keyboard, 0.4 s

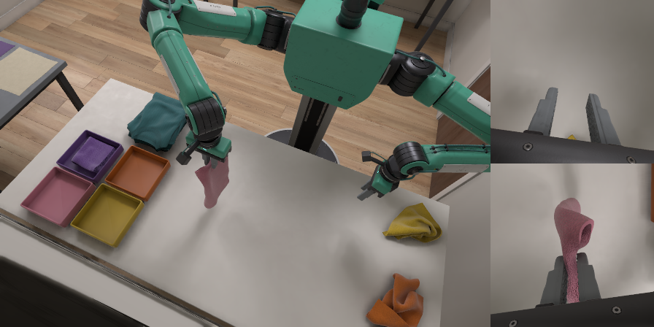R -69 735 427, 0 100 0, -91 0 42, 12. L 426 867 402, -25 97 -5, 52 18 83, 34. Base. Camera 1049, 3 86 50, 100 -4 0

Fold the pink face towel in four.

R> d1 x4 L> d1
